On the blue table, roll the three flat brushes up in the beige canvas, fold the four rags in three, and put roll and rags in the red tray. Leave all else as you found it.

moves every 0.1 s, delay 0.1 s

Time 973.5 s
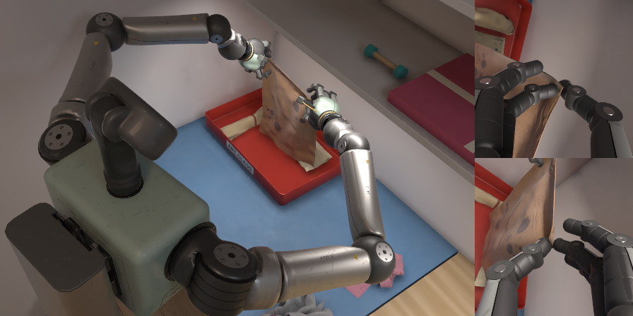C547 R558751549484533593550421536000t500489646i523519646m500506645r477520646e574740406 L527750594545564562537424553000t500512645i523479647m500497639r477468647e420692542

R499499498
hold
hold
hold
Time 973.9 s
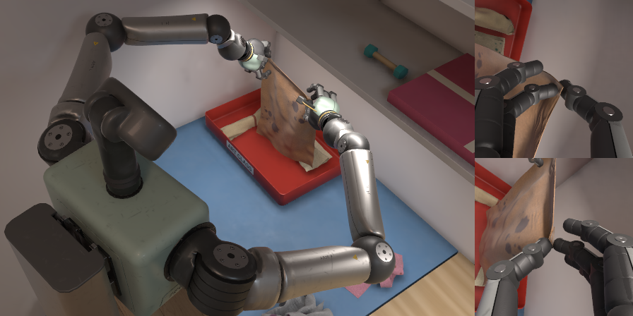C547 R558751549484533593550421536000t500489646i523519646m500506645r477520646e574740406 L526751594545564562537424553000t500512645i523479647m500497639r477468647e420692542

hold
hold
hold
hold
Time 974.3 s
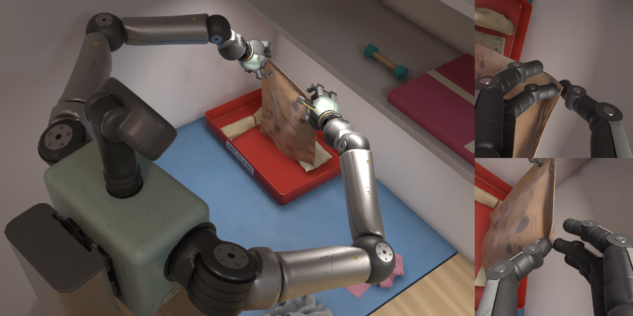C547 R558751549484533593550421536000t500489646i523519646m500506645r477520646e574740406 L526751594545564562537424552000t500512645i523479647m500497639r477468647e420692542

R500498498 L499498499
hold
L500498498
hold
